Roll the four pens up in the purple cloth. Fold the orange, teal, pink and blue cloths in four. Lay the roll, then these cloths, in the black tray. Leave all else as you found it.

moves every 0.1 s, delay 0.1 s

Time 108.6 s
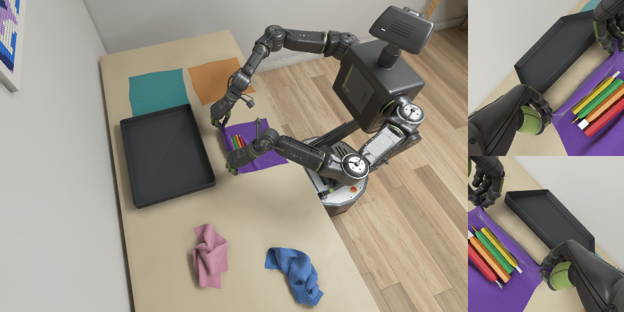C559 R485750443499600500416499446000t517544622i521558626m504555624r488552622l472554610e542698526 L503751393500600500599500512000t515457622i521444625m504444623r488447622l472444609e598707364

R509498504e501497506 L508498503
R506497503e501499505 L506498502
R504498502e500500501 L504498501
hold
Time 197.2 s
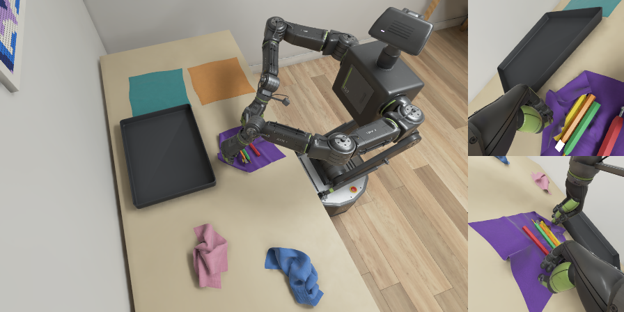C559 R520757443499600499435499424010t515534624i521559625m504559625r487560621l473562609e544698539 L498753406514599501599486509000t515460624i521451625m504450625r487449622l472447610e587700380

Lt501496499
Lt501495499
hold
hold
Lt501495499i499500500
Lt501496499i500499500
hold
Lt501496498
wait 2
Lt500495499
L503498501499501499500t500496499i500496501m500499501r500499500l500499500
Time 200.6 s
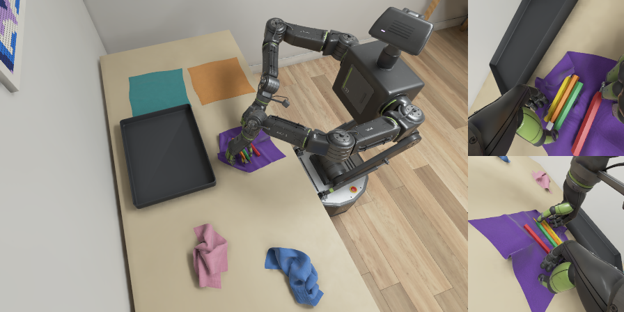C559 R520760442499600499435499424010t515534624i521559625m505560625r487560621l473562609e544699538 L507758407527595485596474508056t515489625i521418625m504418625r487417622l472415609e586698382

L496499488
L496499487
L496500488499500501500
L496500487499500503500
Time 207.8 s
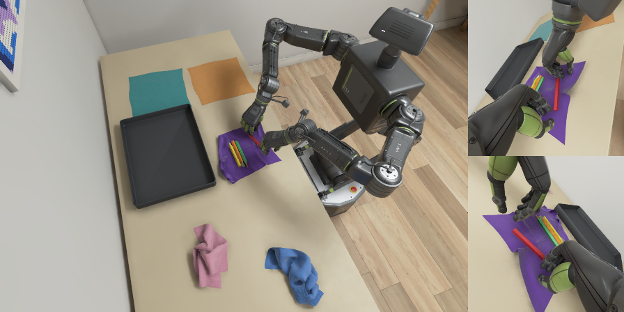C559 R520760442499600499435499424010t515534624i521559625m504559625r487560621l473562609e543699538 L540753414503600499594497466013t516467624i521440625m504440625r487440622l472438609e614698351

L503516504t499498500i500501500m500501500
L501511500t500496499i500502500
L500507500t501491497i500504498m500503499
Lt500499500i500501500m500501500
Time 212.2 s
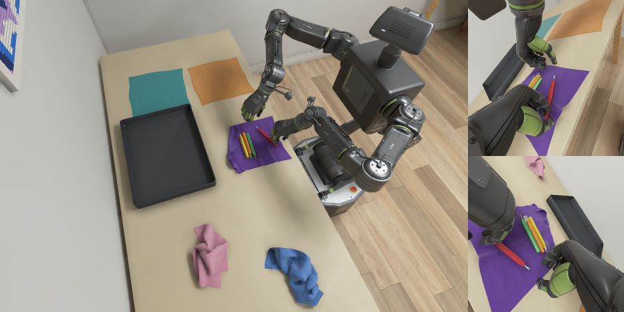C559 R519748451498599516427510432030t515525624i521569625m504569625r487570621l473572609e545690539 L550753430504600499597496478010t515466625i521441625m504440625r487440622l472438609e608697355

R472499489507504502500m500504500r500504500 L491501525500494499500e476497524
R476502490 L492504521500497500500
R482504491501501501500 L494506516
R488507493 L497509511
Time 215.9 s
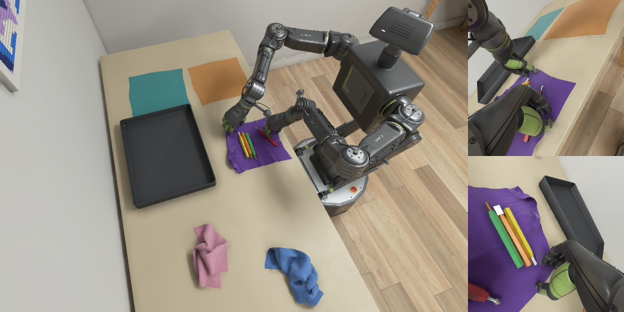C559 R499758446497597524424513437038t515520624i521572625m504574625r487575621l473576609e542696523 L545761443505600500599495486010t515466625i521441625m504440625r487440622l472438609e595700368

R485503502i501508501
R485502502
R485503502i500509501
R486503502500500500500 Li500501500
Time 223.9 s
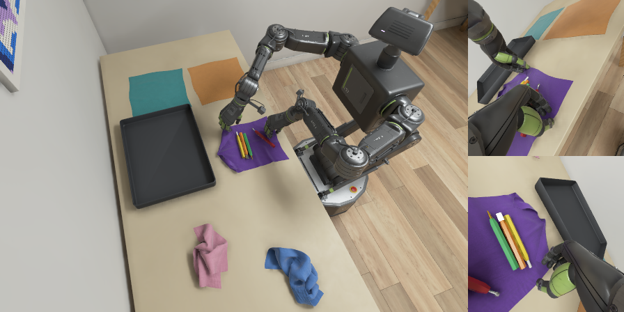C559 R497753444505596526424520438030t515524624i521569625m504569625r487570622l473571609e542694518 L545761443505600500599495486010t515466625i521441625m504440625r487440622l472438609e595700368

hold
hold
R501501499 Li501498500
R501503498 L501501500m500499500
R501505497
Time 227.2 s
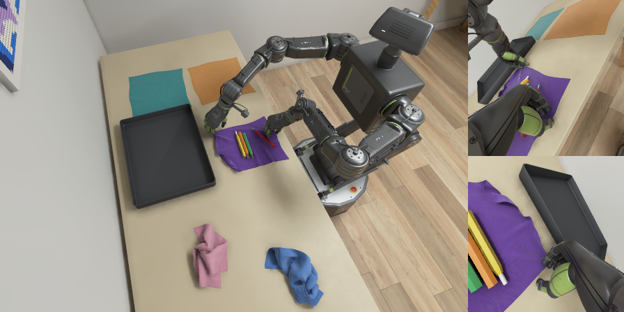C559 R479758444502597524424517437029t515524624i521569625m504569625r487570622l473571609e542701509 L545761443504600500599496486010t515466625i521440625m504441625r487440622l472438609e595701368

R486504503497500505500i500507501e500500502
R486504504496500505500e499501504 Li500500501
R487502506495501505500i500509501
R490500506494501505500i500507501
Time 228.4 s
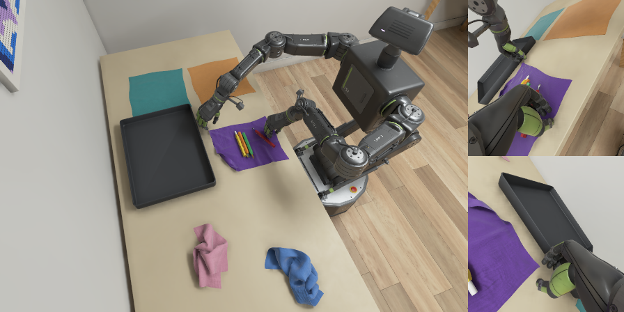C559 R471754446491599511423500436030t515524624i521569625m504569625r487570622l473571609e541701516 L545760443504600500599496486010t515466625i521441626m504441625r487440622l472438609e595700368

R502499501 L502501500
R503496502 L503497500
R505492504 L503492500i500499500
R511489506 L502485499
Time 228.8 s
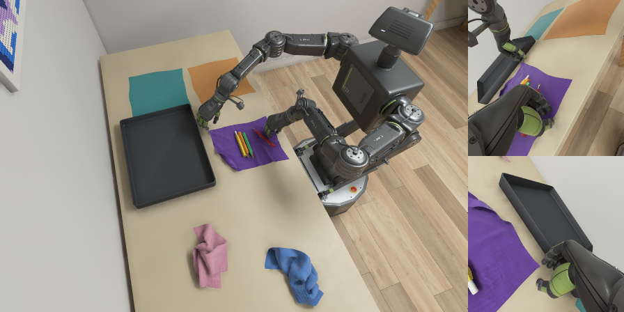C559 R471753446492599511423500436030t515524624i521569625m504569625r487570622l473571609e541701517 L545760443505600500599495486010t515466625i522440626m504441625r487440622l472438609e595700368

R519487509t500501500r500499500l500499500 L503479496i499501500
R528486513499499499500t501506499i500497500m500499500 L505477486
R536487515498498499500t500503500m500497500r500497500l500497500e505488537 L505476476
R540490516497498498500t500504500m500499500e506490536 L505481469e523489479
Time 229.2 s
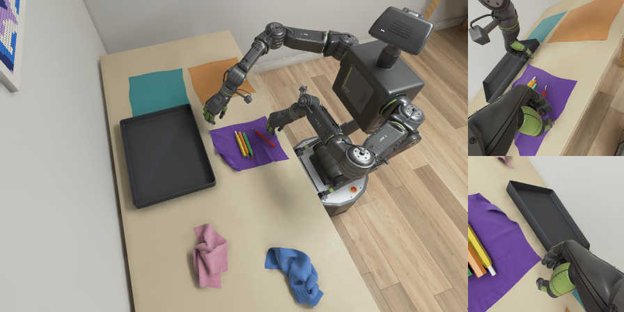C559 R480748451492599509424500435026t515527624i521568625m504569625r487569622l473571609e542697527 L546752439505600499599495486010t515466625i521441626m504441625r487440622l472438609e597696365

R541493515498498497500t500501500i500498500m500497500r500497500l500497500e507494533 L504486466t500501500i500499500m500499500r500499500l500499500
R541496513499497496500t500503500i500498500m500499500e507496528 L498491463499499499500
R541498508499497496500t500501500i500497500m500497500r500498500l500498500e506497521 L492495461497499498500t500503500i500497500m500497500r500498500l500498500
R540499504499497497500t500503500m500499500e505499516 L486497461496498497500r500498500
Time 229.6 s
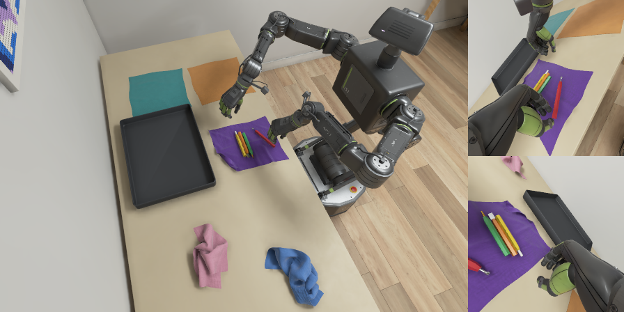C559 R498746457495600506426500433021t515530624i521565625m504566625r487566622l473568609e545693542 L546746424506600499599494487011t515466625i521440626m504440625r487439622l472437609e608693356

R538499501500497497500t500501500i500498500m500497500r500497500l500497500e504498511 L481497463496497496500t500504500i500496500m500496500r500496500l500497500
R539499498500497497500t500503499i500498499m500499499e503497507 L475498467495497496500r500497500
R540499495500497497500t500501500i500498500m500497500r500497500l500497500e501498501 L470499472494497496500t500504500i500496500m500496500r500496500l500496500
R540500490500497497500t500502500m500499500e499498497 L467499480494496496500
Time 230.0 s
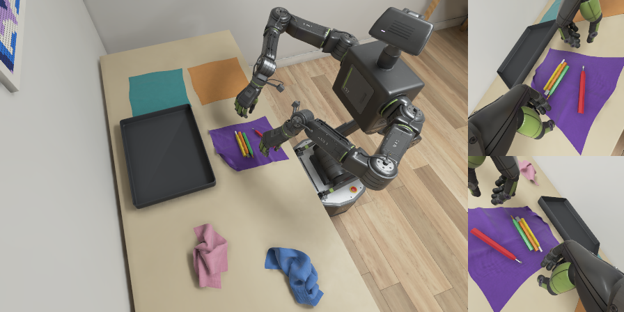C559 R515746456498600505429503430016t515532624i521562625m504563625r487563622l473565609e547692547 L536746408512599492599487491019t514470625i521436626m504436625r487435622l472434609e610693354

R540501485499497497500i500498501m500497501r500498500l499498500e497497489 L466500486495496497500t501504500i500496500m500496500r500496500l501496500
R539503481499498497500t500502500i500499500m500499500e496496484 L466501489495497497500
R537505478i500498500m500497500 L467502490495498497500t500503500i500497500m500497500r500497500l500497500
R532507475500499498500t500503499i500497499m500499499r500499500l500499500 L469503492496498498500t500502500
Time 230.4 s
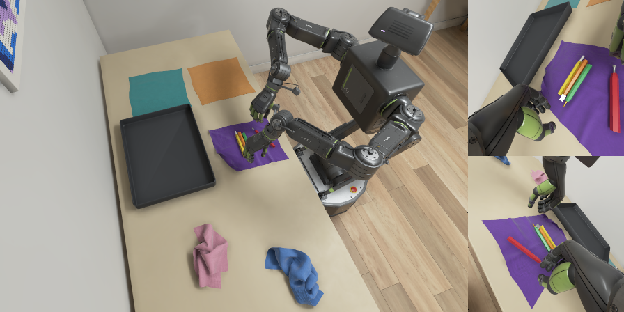C559 R532748449502600504432505427012t515534624i521560625m504561625r487561622l472563609e546691544 L521746402518597485598481497027t515474625i521432626m504432625r487431622l473430609e601692363

R527509474t500499500i500499500m499500500 L473503494498498499500
R520513477t500503499i500498499m500499499 L478505497499499500500
R514514481t500507499i500497499m500498500 L484506499
R509515487t500508498i500496499 L490508500
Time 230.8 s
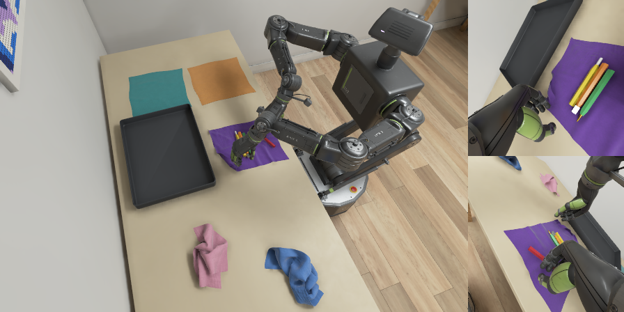C559 R542753438503600505432506427008t516536623i521558625m504560625r487560622l472562609e543692532 L510748399521596483598479500030t515476625i521431626m504431626r487430622l472428609e593695372

R505515491m500499500 L494508500
R503513496t499494502i500503501m500501501 L498507500
R502509498 L500505501
R502506500 L501504500
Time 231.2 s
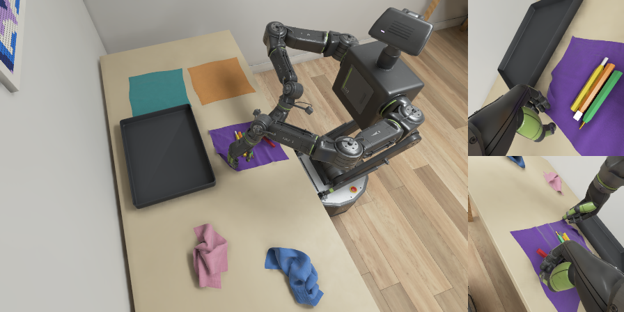C559 R544759435504600505432506427004t515539623i521557625m504559625r487560622l472562609e542696526 L507752399520596483598479499030t515476625i521431626m504431626r487430622l472428609e591697375

R501504500 L501503500
R501503501
Ri500502501
hold
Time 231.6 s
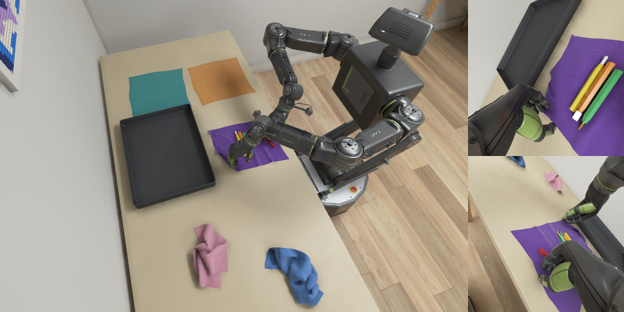C559 R544760435503600504432505427008t514535625i521558625m504558625r487560622l472562609e542697526 L507753399520596483598479500030t515476625i521431626m504431626r487430622l472428609e591698375

hold
Ri500503501m500502501
L501500501
Ri500504501 L501502501
L501505500
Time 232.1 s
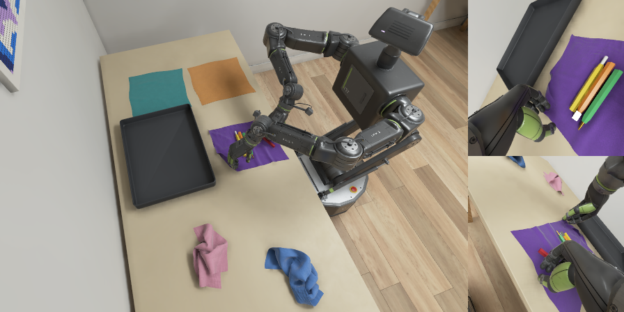C559 R544760435503600504432505426009t515535625i521558625m504558625r487560622l472562609e542697526 L507754399520596483598479500030t515476625i521431626m504431626r487430622l472428609e590698375

Ri501504501m500503501 L502507500
Ri501504501 L502507500
Ri501505501 L501506501
L501505500
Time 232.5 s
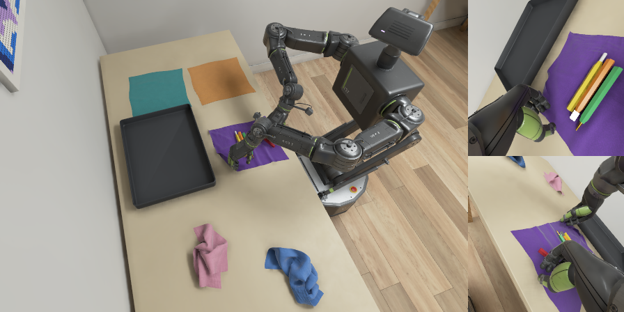C559 R544760435503600504432505427009t515535625i521558625m504559625r487560622l472562609e542697526 L508757400520596483598479499030t515476625i521431626m504431626r487430622l472428609e591700374

Ri500505502 L501504500e499499501
L501504500
L500502501
hold
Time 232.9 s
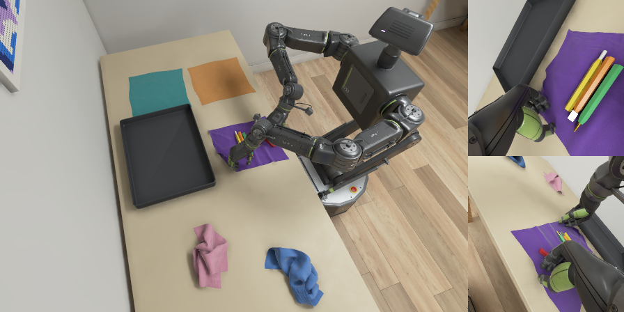C559 R544760435503600504432505426010t515534625i521558625m504560625r487560621l472562609e542697526 L508759400520596483598480500030t515476625i521431626m504431626r487430622l472428609e590700374

Ri501505501 L501501500
Ri501506501
L501500500
hold
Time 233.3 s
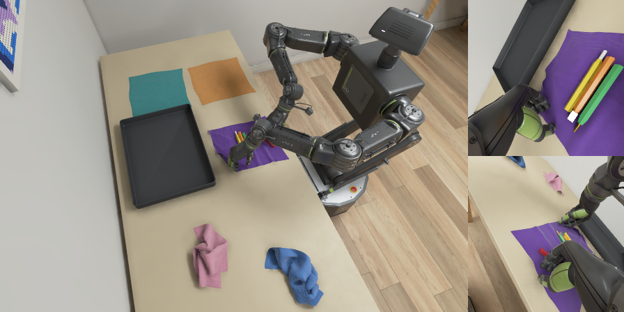C559 R544760435503600504432505426010t515534625i521559625m504560625r487560622l472562609e542697526 L508759400520597483598480499030t515476625i521431625m504431626r487430622l472428609e590700374

hold
Ri500505502 L499500498
Rm499501501 L496500495i501499500
L493500492
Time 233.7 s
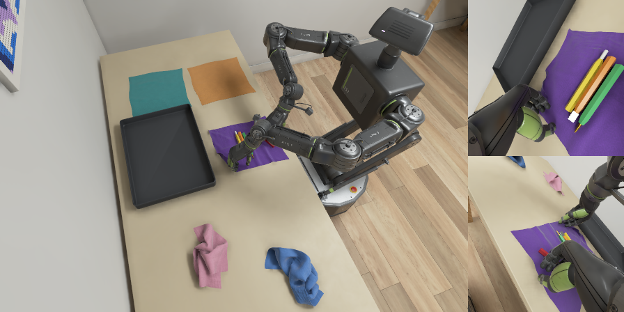C559 R544760435503600504432505426010t515534625i521559625m504560625r487560621l472562609e542697526 L507759399520596483598480499029t515476625i521432625m504431626r487430622l472428609e590700375

L490500490
Rm500501501 L489500489i500497500
L490500489
L490500489
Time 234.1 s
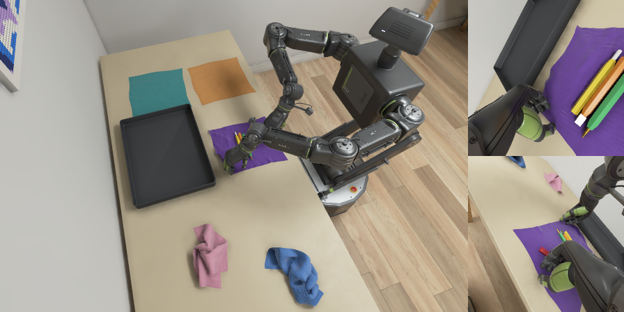C559 R544760435503600504432505426010t515534625i521559626m504560626r487560621l472562609e542697526 L502759394520596483598479499029t515476625i521432625m504431626r487430622l472428609e588702378

L490500489499500501500
L490501490499500503500i500497501
L490501489499500505500
L490501489500500506500i499496501
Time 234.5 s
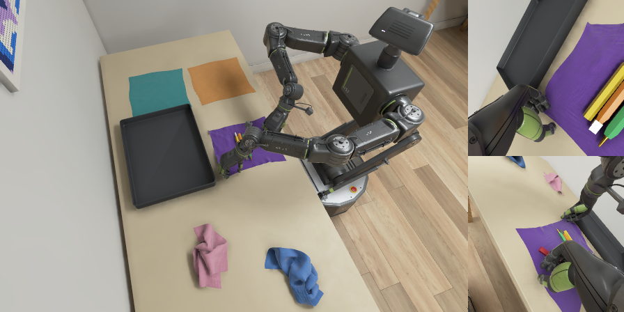C559 R544760435503600504432505426010t515534625i521559626m504560626r487560621l472562609e542697526 L497759390517597482599483499029t515476625i521432625m504431625r487430622l472428609e587704380

Rm501500500 L491501489500500507500
Ri500505501 L494500489500500509500
L497496490501499510500i500496501
L499490494502499508500
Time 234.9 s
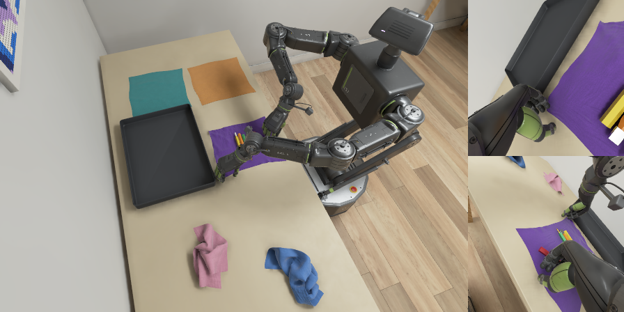C559 R544760435503600504432505426010t515534625i521559626m504560625r487560621l472562609e542697526 L494759386506598483600493499031t515476625i520429625m504431625r487430622l472428609e588705378

L501485498502500505500i500501500
L502486500i500503500e504493495
Ri501506501 L501490500501500501500e503493498
L501495501
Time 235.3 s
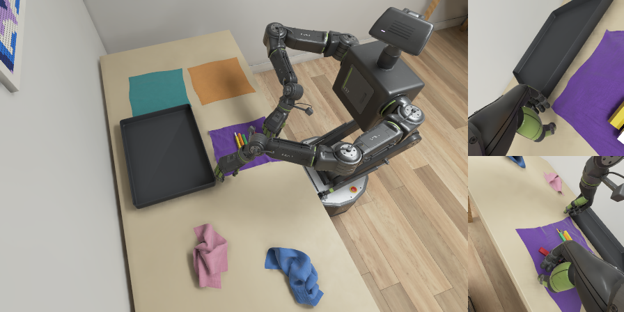C559 R544760435503600504432505426010t515534625i521559625m505559625r487560622l472562609e542697526 L493754385500599486600500500030t515476625i521430626m504431625r487430622l472428609e591702373

Rm499501500
hold
hold
R503503502 L501498500
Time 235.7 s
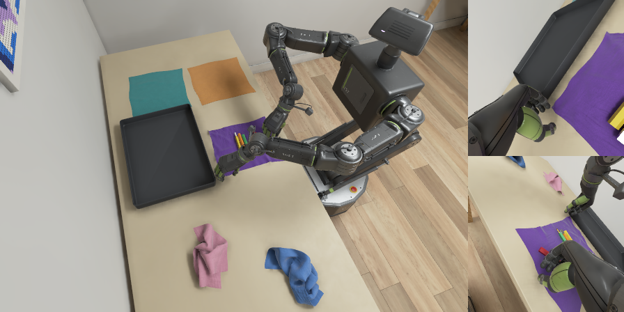C559 R544760435503600504432505426010t515534625i521560625m504560625r487560622l472562609e542697526 L493754385500599486600500500030t515476625i521431626m504431625r487430622l472428609e592702372

R505503503m500500501 Ll500499500
R507503503i500504502e500498500 L501497501
R509503504 L502496502t500501500i500498500m500498500r500499500l500498500
R511503505i500501501 L503494503501499501500
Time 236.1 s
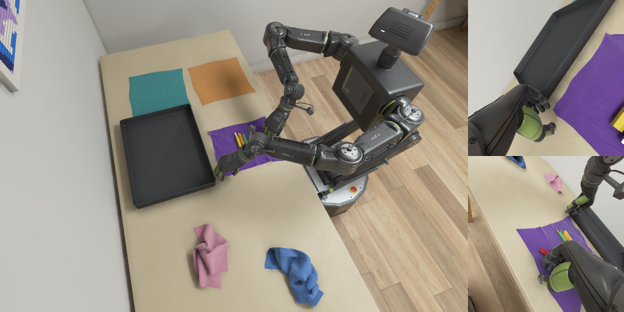C559 R546760435503600503432504427012t515534625i521563626m504560626r487560622l472562609e542696526 L494753385500599486600500500031t515476625i521430626m504430626r487430622l472427609e592702372

R511504505 L504494503t500503500i500497500m500497500r500497500l500498500
R509504504i501498500 L505494504501499500500
R508503504 L506494504502499500500t500503500i500497500m500497500r500497500l500497500
R507503504i500498500 L506493505502498500500m500498500
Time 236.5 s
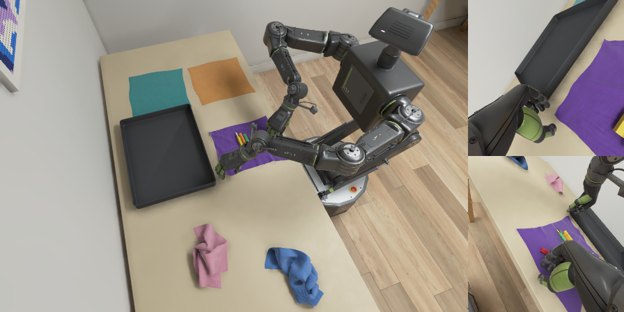C559 R549760436503600503432504427012t515534625i521562626m504560626r487560621l472562609e542696526 L495751387500599488600500501036t515478625i521428626m504428626r487427622l472426609e593701371

R506502504i500498499m500500499 L506493505t500505500i500496500m500496500r500496500l500495500
R505498504 L507491508502498499500t500505500i500496500m500496500r500495500l500495500
R503492504 L510490510503497498500m500496500
R501483506500499500500 L513489513503497497500t500508500i500492500m500492500r500492500l501495500
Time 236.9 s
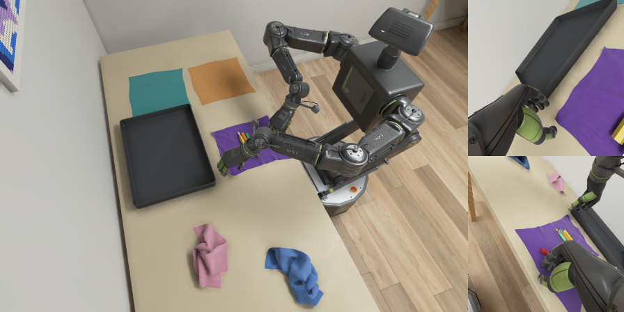C559 R550759437503600504432505427010t515534625i521560626m504560625r487560621l472562609e542696527 L498748389501600491600499504045t515483625i521423626m504423626r487422622l472420609e594699369

R499478510499497500500t500497500i500503500m500503500r500503500l500503500 L515491515503496497500t500504500i500496500m500496500r500496500
R495478518499492501500 L515493518503496496500t500510500i500490500m500490500r500490500l501493500
R492480527498488502500t501495500i500505500m500505500r500505500l500505500e509492542 L515496519503495496500t500505500i500496500m500496500r500496500l500495500
R490484532497486502500t501496500r500504500l500504500 L514498519502495497500t501510500i500491500m500491500r500491500l500493499
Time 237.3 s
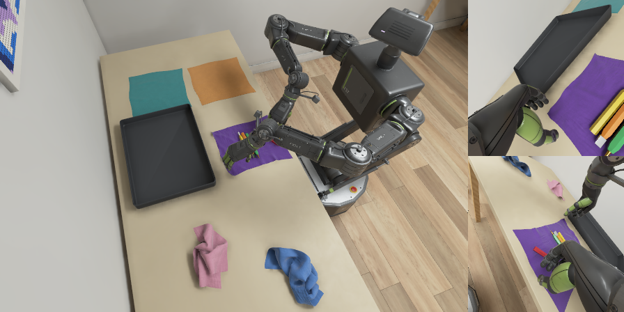C559 R549751443502600503439504421015t514532625i521562625m504562625r487562621l472564609e544692534 L504745396506600495599494510061t514491625i521415626m504415626r487414622l473413609e595696368

R490488532498485501500t500495500i500504500m500505500r500505500l500505500 L514498518502496497500l500495498
R490492532499485501500t500496500i500504500r500504500l500504500 L513499518502496497500t500509500i500491500m500491500r500491500l500492497
R489495533499485501500t500495500i500505500m500504500r500504500l500504500 L513498519502496497500t500507499i500493499m500493499r500493500l499493497
R489498534499485500500t500495500i500505500m500504500r500504500l500504500 L513499521502496497500t500508499i500492499m500492499r500492500l499493497e498493505
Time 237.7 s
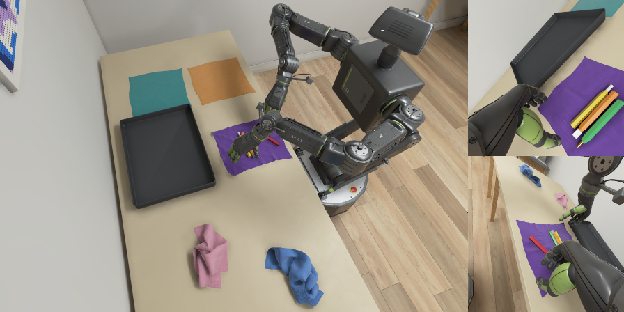C559 R544746457500600500457500410026t515527625i522567625m504567625r487568622l472570609e550692554 L510745404511599499598490517080t515501625i521406626m504406626r487405622l473407608e595694368

R489499535500484500500t500495500i499504500m500504500r500504500l500504500 L512499523502496497500t500507500i500494500m500493500r500493500l499493497
R489499536501484500500t500495500i499504500m500505500r500505500l500505500 L511500524502496498500t500506499i500494499m500494500r500494499l499493497
R488499535500484500500t500495500i500504500m500505500r500505500l500505500 L511499524502497498500t500504500
R488499534500484500500t500495500i500504500m500505500r500505500l500504500 L510500524502497498500t500504499i500496499m500496500r501496500l500496498
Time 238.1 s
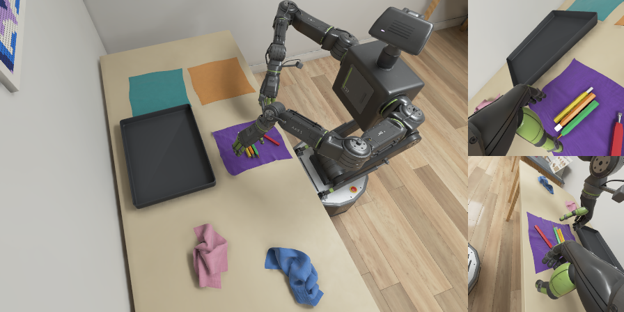C559 R538746475500600499482500402038t515520625i521573625m504574625r487574622l472576609e561698572 L516745415515599502596485523096t515509624i521397625m504397625r487396621l472398604e593692372

R490500532501485500500i500504500l500503500 L509500525502496498500
R492500526501486501500l500502500 L507504526501496499500
R494501520500487501500e506502506 L505506525501496499500
R496502512500491500500e503499503 L504508519500497499500
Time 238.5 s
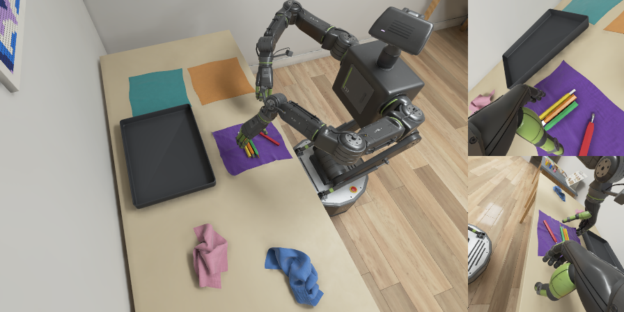C559 R534746486500600500501500400045t515517625i521577625m504577625r487577622l473579609e566701577 L519747426516599505595483527096t515512623i521394624m504394625r488393622l472396602e591692375

R498502507501495500500 L502507512500498500500
R500501502501497500500 L501505505
hold
hold
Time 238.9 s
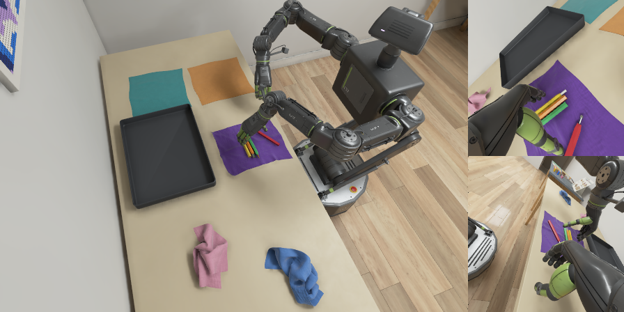C559 R533747489500600500508500400045t515517625i521577625m504577625r487577622l473579609e566701578 L519750430517598505594483530096t515512623i521394624m504394625r488393622l472396602e588693379

hold
L501502499500499500500
L500505498
L500510496500498500500
L500513496500497500500
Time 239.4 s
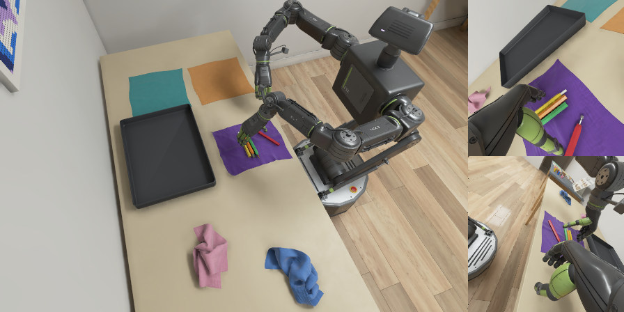C559 R533747489500600500508500400045t515517625i521577625m504577625r487577622l473579609e566701578 L519751430517598505593483531096t515512623i521394624m504394625r488393622l472396602e588694379

L500511497
L501508499
L503505500
L506502501500500501500
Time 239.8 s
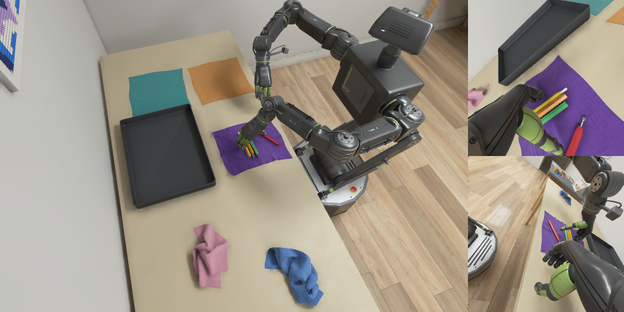C559 R533747489500600500508500400045t515517625i521577625m504577625r487577622l473579609e566701578 L519756429517598506593482533096t515512623i521394624m504394625r488393622l472396602e588697379

L508500502e502495498
L508499502e501496499
L509499503e501497499
L509499503e501500498
